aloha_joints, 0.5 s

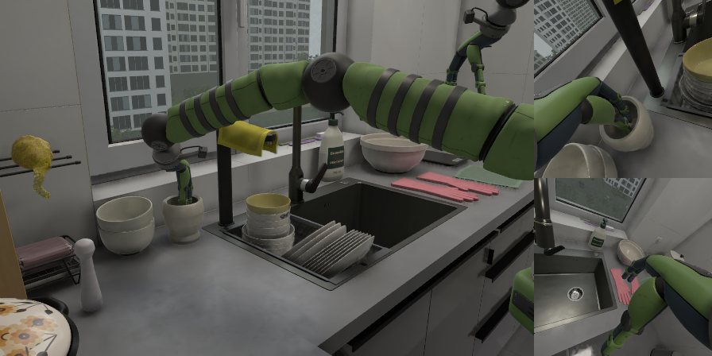R joints -43 32 -1 89 -50 52 65, 602 97 367, 0 0 -100, 100 0 0, 118, tips 15 -28 141, 23 110 144, 6 110 144. L joints 36 57 -47 48 76 62 -92, 603 815 89, 7 -1 -100, -99 9 -7, 6, tips 15 -29 146, 24 -51 144, 6 -49 144. Torso joints 502. Camera -430 725 474, 95 -11 -29, -12 -99 0
[0.632, 0.999, -0.826, 0.831, 1.322, 1.089, -1.610, 0.05, 0.015, -0.029, 0.146, 0.024, -0.051, 0.144, 0.006, -0.049, 0.144, -0.745, 0.564, -0.010, 1.555, -0.872, 0.907, 1.139, 1.00, 0.015, -0.028, 0.141, 0.023, 0.110, 0.144, 0.006, 0.110, 0.144, 0.502]

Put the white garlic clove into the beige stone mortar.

[0.631, 0.999, -0.826, 0.832, 1.322, 1.089, -1.610, 0.11, 0.015, -0.025, 0.146, 0.024, -0.055, 0.144, 0.006, -0.053, 0.144, -0.745, 0.564, -0.010, 1.555, -0.872, 0.907, 1.139, 1.00, 0.015, -0.028, 0.141, 0.023, 0.110, 0.144, 0.006, 0.110, 0.144, 0.502]
